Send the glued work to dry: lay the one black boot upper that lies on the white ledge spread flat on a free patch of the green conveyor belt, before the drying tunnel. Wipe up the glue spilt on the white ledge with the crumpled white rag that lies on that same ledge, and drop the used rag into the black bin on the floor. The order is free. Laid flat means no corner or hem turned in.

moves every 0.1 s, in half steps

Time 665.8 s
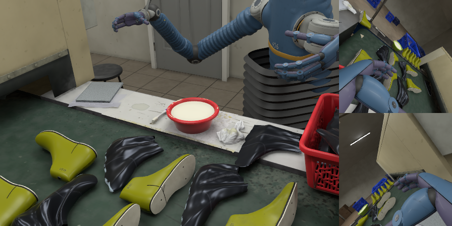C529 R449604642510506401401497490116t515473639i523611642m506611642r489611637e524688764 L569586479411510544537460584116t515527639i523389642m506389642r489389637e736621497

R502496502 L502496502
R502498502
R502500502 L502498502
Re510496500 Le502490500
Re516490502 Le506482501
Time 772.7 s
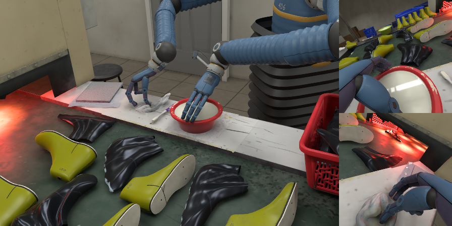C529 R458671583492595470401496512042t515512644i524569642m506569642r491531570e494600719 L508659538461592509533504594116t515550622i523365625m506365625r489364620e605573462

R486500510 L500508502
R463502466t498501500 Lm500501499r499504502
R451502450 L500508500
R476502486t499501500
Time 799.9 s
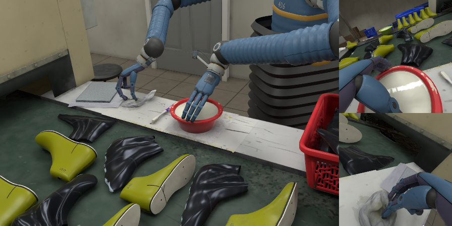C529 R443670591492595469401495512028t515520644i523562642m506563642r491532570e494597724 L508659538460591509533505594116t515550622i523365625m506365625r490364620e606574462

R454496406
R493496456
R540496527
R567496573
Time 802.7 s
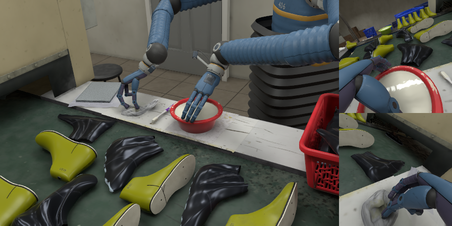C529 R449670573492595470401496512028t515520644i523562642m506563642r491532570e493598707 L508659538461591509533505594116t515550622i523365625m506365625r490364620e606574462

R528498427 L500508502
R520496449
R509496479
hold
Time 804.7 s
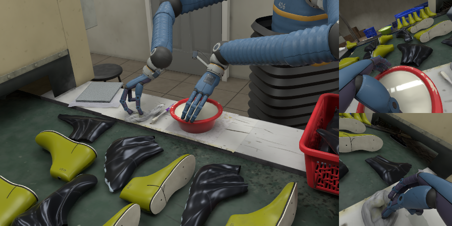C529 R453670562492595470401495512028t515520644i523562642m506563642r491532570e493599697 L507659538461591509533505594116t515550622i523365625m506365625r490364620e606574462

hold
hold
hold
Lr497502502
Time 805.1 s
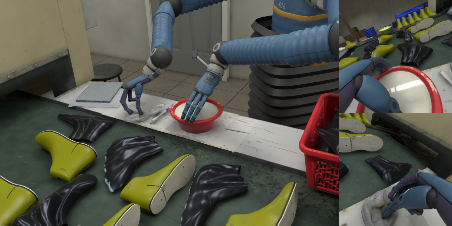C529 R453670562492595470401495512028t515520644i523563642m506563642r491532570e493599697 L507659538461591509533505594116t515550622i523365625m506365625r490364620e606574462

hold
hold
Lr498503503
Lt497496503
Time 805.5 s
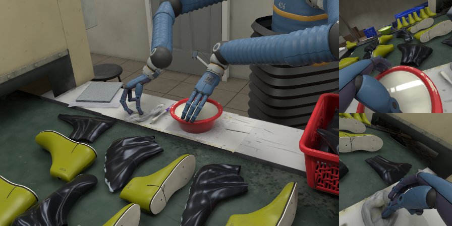C529 R453670562492595470401495512028t515520644i523563642m506563642r491532570e493599697 L507659538461591509533505594116t515550622i523365625m506365625r489364620e606574462

hold
hold
hold
hold
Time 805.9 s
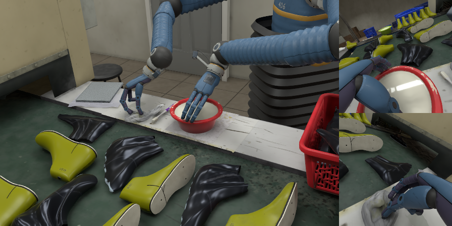C529 R453670562492595470401495512028t515520644i523563642m506563642r491532570e493599697 L507659538461591509533505594116t515550622i523365625m506365625r489364621e606574462

hold
hold
Lr498503502
hold
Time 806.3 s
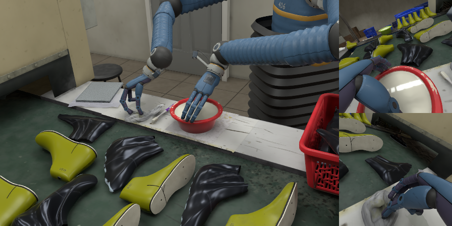C529 R453670562492595470401495512028t515520644i523563642m506563642r491532570e493599697 L507659538461591509533505594116t515550622i523365625m506365625r489364621e606574462

hold
hold
hold
hold
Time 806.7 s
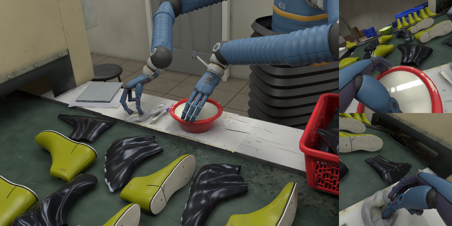C529 R453670562492595470401495512028t515520644i523563642m506563642r491532570e493599697 L507659538461591509533505594116t515550622i523365625m506365625r490364620e606574462

R492502515505502495500 Lr498502501
R483506530512506488500
R479508543515508484500
R484510552517508484500
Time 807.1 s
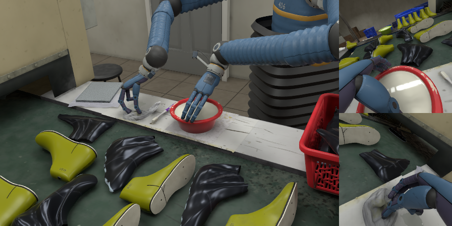C529 R450671567498597477401502515027t515520644i523562642m506563641r491532570e493598697 L507659538461591509533505594116t515550622i523365625m506365625r490364620e606574462

R503506557512506490500i501501500m500500501
R523506558
R533506560m500502502
R535506560t499500500 Lr498502502
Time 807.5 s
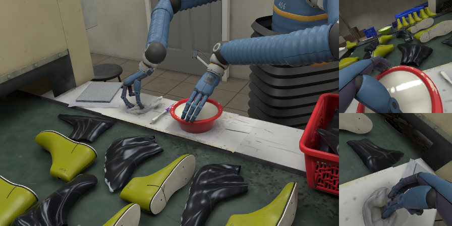C529 R452672578501598481402505518027t516520644i524562642m506561641r491532570e493596706 L508659538461591509533505594116t515550622i523365625m506365625r490364620e606574462

R537506559i500501500
R533506550m500503502
R508506515
R479506477t499500500m501503502 Lt496496503
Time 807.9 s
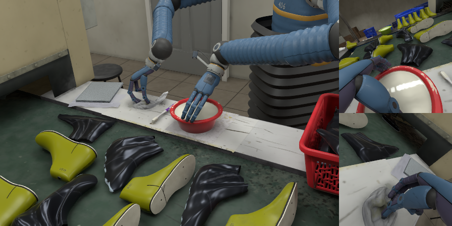C529 R457672588501598481402505518028t515519644i524563642m506561641r491532570e493596715 L508659538461591509533505594116t515550622i523365625m506365625r490364620e606574462

R467506454m501504503
R463506452i499501501m501505503 Lr497503502
R468506460
R475506478t500501500m500506503
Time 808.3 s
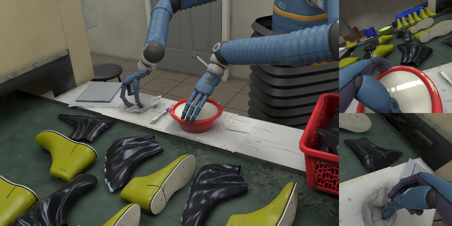C529 R451672579502598482402505518028t514519644i524563642m507561641r491532570e493596705 L507659538461591509533505594116t515550622i523365625m506365625r489364620e606574462

R494506511m500507503
R514506543m500507504
R525506563t500501500
R525506563i500500499m500506503 L502508502
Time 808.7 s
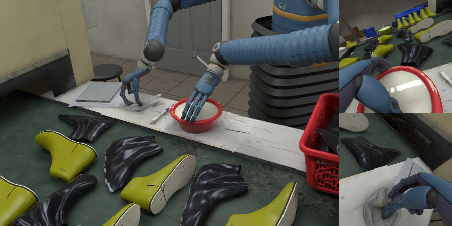C529 R451672585501598482402505518028t515520644i523564643m507563642r491532570e492595711 L508659538461591509533505594116t515550622i523365625m506365625r489364620e606574462

R513508545
R499508522i500499499m499505503 Lr498503503
R481508491
R465506468i501499500
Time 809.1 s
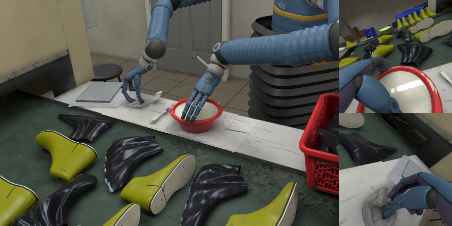C529 R450672589501598482402505518027t515520644i523563642m506562641r491532570e493595715 L508659538461591509533505594116t515550622i523365625m506365625r490364620e606574462

R459506453 L502508500
R462506456
R481506481m501508504
R502506512t500499500
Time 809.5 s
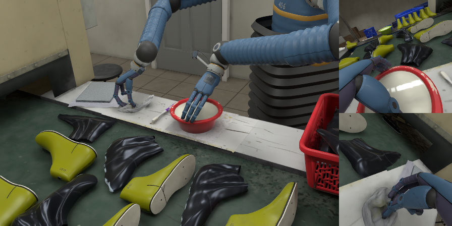C529 R443672582502598482402505518027t515520644i524563642m506561641r491532570e492595706 L508659538461591509533505594116t515550622i523365625m506365625r490364621e606574462

R520506538i499500500 L502508502r498503502
R532506552
R537508559
R535508550e505514547 Lr497503502
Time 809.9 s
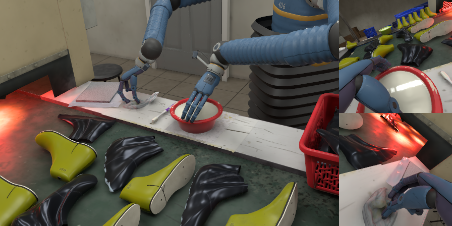C529 R448671590501598482402504518029t515520644i523563642m507565643r491532570e493594716 L508659538461591509533505594116t515550622i523365625m506365625r490364620e606574462

R515508510 Le496500499
R493508467
R481508442t501500500m500504503 Lr497503502
R479508440i500499501 L502508498t497496503
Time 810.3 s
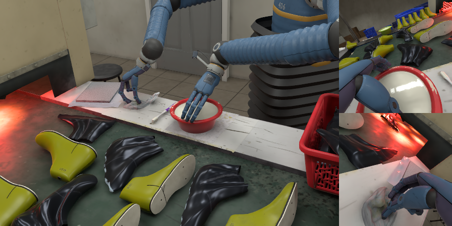C529 R448671588501598482402505518029t514520644i523563642m506564642r491532570e492596713 L507659538461591509533505594116t515550622i523365625m506365625r489364620e605574462

R486506449
R496506463 L502508502
R517506497
R536506528
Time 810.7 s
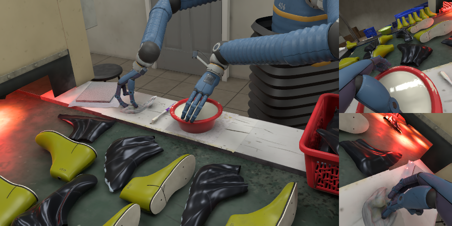C529 R446671580501598482402505518029t515520644i523563643m506564642r491532570e492596706 L507659538461591509533505594116t515550622i523365625m506365625r489364620e605573462

R547508546i500500499 Lr498503502
R547508546
R532508529t499500500
R514508512m499503503 L502508500
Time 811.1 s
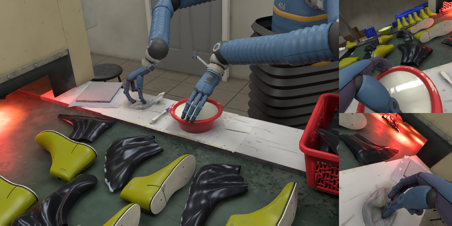C529 R454671588501598482402504518029t515520644i524563642m507565643r491532570e492596715 L508659538461591509533505594116t515550622i523365625m506365625r489364620e605574462

hold
Ri501500500m499502503
Rm500502502
hold
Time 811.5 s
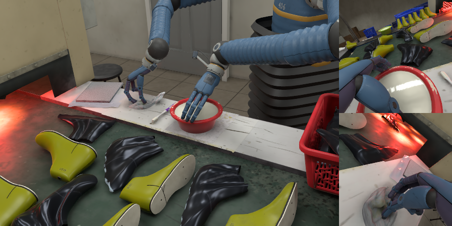C529 R454671588501598482402504518028t515520644i524563642m506564643r491532570e492595715 L508659538461591509533505594116t515550622i523365625m506365625r489364620e606574462

R512510502
R515508496i499500500 Lr499503502
R502508476m499501502
R485508455
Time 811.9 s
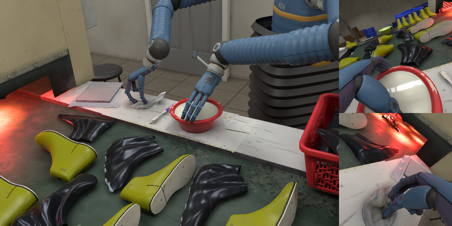C529 R455671586501598482402504518028t514520644i524563642m506563642r491532570e492596713 L508659538461591509533505594116t515550622i523365625m506365625r490364620e606574462

R475508443
R476506448t501500500
R490506476m501506503 Lr498503502
R507506509
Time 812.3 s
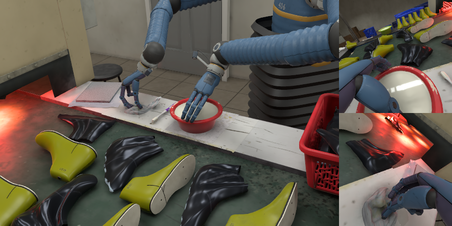C529 R450672577502598482402505518027t515520644i524563642m506560641r491532570e492596703 L507659538461591509533505594116t515550622i523365625m506365625r490364620e606574462

R521506536m501507503
R530506553 L502508502
R533506560m500506503 Lr497503502
R528508555
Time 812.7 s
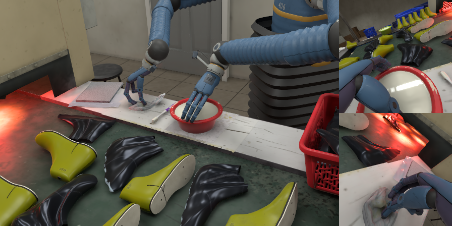C529 R455671586501598482402504518028t515520644i524563642m507563642r491532570e492596713 L508659538461591509533505594116t515550622i523365625m506365625r490364620e605574462

R501508518t499500500
R475508480
R460506459
R457506455 L502508500t497496503r498503502
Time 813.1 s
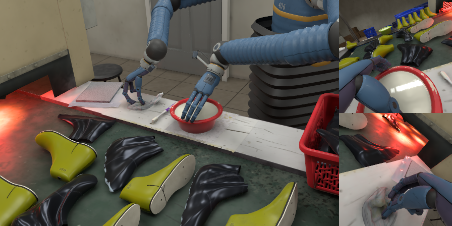C529 R452672586501598482402505518028t515520644i524563642m506562642r491532570e492595711 L507659538461591509533505594116t515550622i523365625m506365625r489364620e606574462

R459506463
R469506479m500507503
R492506511
R514506543
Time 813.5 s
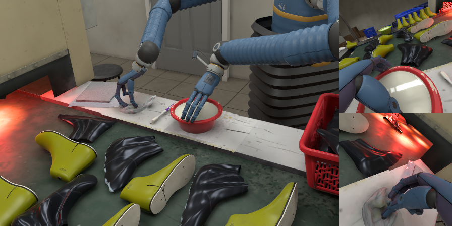C529 R445672580502598482402505518028t514520644i524563642m506562641r491532570e492595706 L508659538461591509533505594116t515550622i523365625m506365625r489364620e605574462

R525506561m500507503 L502508502
R527506559m500506503
R518508541
R505508519i501499500 L502508500
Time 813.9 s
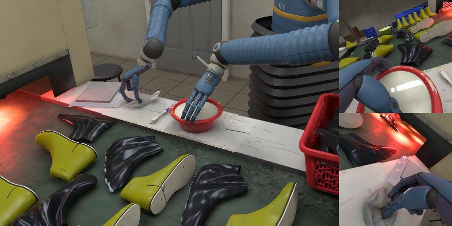C529 R449672591501598482402504518029t515520644i524563642m506565642r491532570e492595717 L508659538461591509533505594116t515550622i523365625m506365625r489364620e606574462

R488508488m500504503
R474506461
R468506446t501500500
R472506449i499500500m500506504
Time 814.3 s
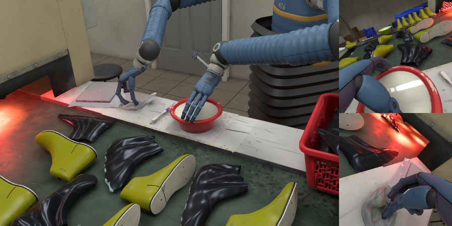C529 R444672585502598482402505518028t514520644i525562642m506563641r491532570e492595710 L507659538461591509533505594116t515550622i523365625m506365625r489364620e606574462

R492506476
R513506506 Lr499503502
R534506530
R544508543 L502508502
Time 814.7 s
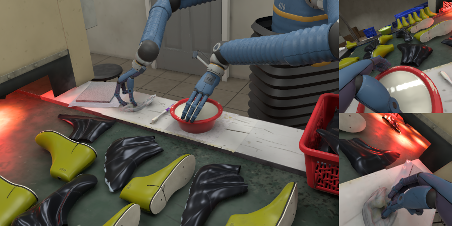C529 R444671583501598482402504518029t515520644i524563642m506565643r491532570e492595710 L508659538461591509533505594116t515550622i523365625m506365625r490364620e606574462

R547508550m500504503
R546508542t499500500m500503503e506516541
R530508501
R515510454m500502502 Lr498503503
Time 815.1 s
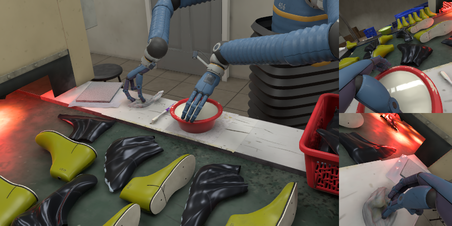C529 R453671591501598482402504518029t515520644i524563642m507565643r491532570e493596717 L508659538461591509533505594116t515550622i523365625m506365625r490364620e606574462

R506510422m500502502
R501508415 L502508498
R499508415i500501500
R499508419t501500500 L502508502
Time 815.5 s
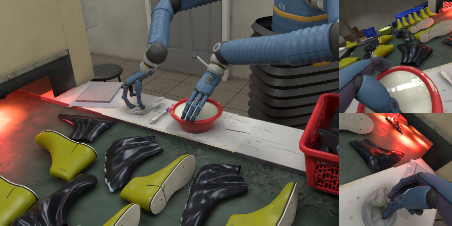C529 R453672574501598482402505519027t514520644i524562642m506562642r491532570e493596701 L508659538461591509533505594116t515550622i523365625m506365625r490364621e606574462

R499508429
R499506443
R501506466 Lr497503502
Rm501506503
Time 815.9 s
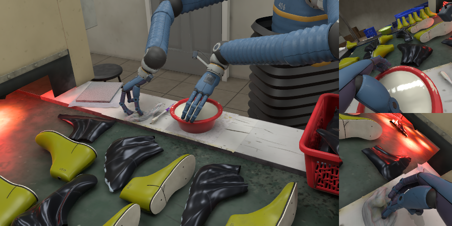C529 R452672563501598482402505518028t515520644i524563642m506562642r491532570e494597689 L508659538461591509533505594116t515550622i523365625m506365625r490364621e605574462

Lr497503501
hold
hold
R504506499i500499500m500506503
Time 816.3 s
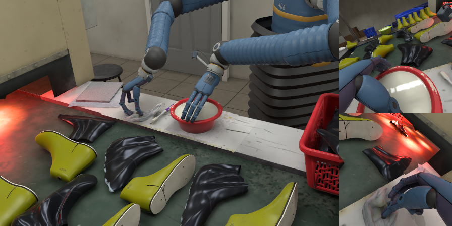C529 R452672562501598482402505518028t515520644i524563642m507562642r491532570e494597689 L507659538461591509533505594116t515550622i523365625m506365625r489364620e605574462

L502508500r498503502
Rt499500500m500506503
hold
hold
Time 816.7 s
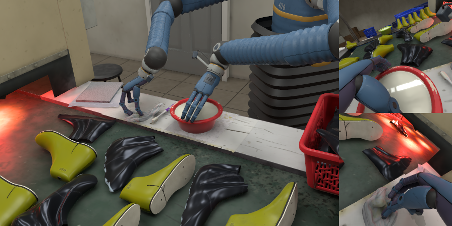C529 R452672562501598482402505518028t515520644i524563642m506563642r491532570e494597689 L507659538461591509533505594116t515550622i523365625m506365625r489364620e606574462

hold
hold
Lr499503503
R502508500m501506503
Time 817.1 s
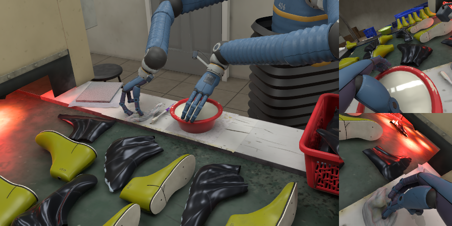C529 R452672562501598482402505518028t514520644i524563642m506563642r491532570e494597689 L507659538461591509533505594116t515550622i523365625m506365625r489364620e606574462

hold
hold
hold
Rt501500500 Lr498503502
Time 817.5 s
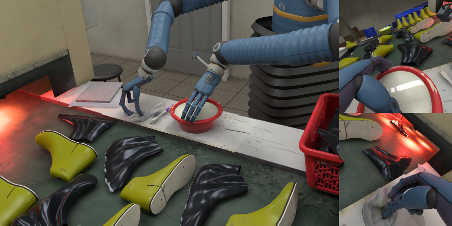C529 R452672562501598482402505518028t514520644i524563642m507563642r491532570e494597689 L508659538461591509533505594116t515550622i523365625m506365625r490364621e606574462

Rm500507504
Lt497496504
hold
hold
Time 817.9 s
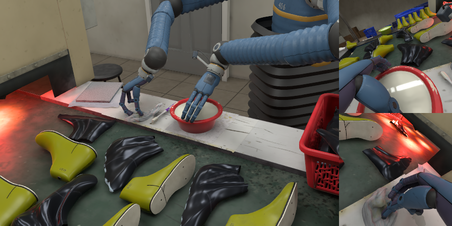C529 R452672562501598482402505518028t515520644i524563642m506563642r491532570e494597689 L508659538461591509533505594116t515550622i523365625m506365625r490364620e606574462

hold
Lt497496503
Lr497503502
Rt499500500i500501500m500508504
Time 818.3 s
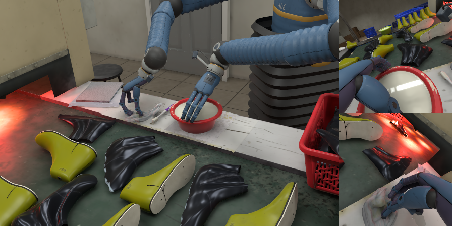C529 R452672562501598482402504518028t515520644i524563642m506563642r491532570e494597689 L508659538461591509533505594116t515550622i523365625m506365625r490364620e606574462

Lt497496503
hold
hold
hold
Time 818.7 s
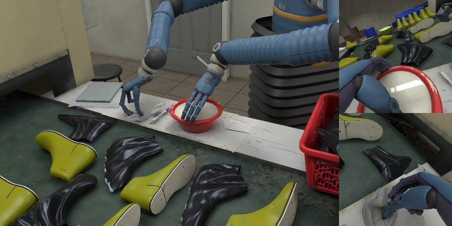C529 R452672562501598482402504518028t515520644i524563642m506563642r491532570e494597689 L508659538461591509533505594116t515550622i523365625m506365625r489364620e606574462

Lr498503501
Ri500499500
hold
Lr498503502
